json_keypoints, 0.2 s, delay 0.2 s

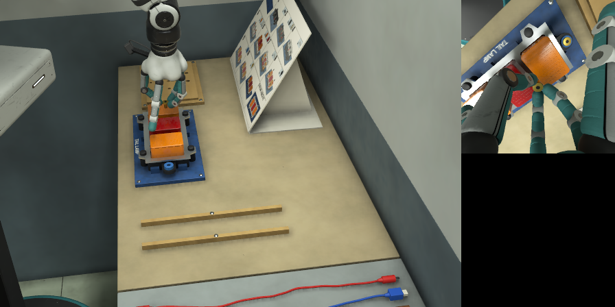R 380 324 108, -10 14 -99, 93 35 -5, 14, tips 0 -15 146, 104 -34 137, 9 12 146, -9 12 146, -108 -36 134. Base. Camera 881 -985 901, -21 80 -57, 97 23 -3
{"arm": {"points": [392.7, 308.2, 226.0, 364.5, 318.5, 108.6, 395.8, 330.3, 106.9], "thumb": [0.0, -15.1, 145.8], "index": [104.3, -33.8, 136.6], "middle": [8.8, 11.7, 146.4], "ring": [-8.7, 11.7, 146.1], "little": [-108.1, -35.5, 133.5]}, "base": [0.0, 0.0, 0.000]}

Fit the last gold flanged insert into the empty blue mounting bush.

{"arm": {"points": [422.4, 208.0, 228.3, 396.4, 225.9, 111.5, 426.5, 231.1, 109.6], "thumb": [0.0, -13.8, 145.2], "index": [108.4, -35.2, 132.3], "middle": [7.8, 11.1, 146.1], "ring": [-8.0, 10.4, 145.5], "little": [-107.9, -35.1, 133.8]}, "base": [-0.1, 0.0, 0.000]}
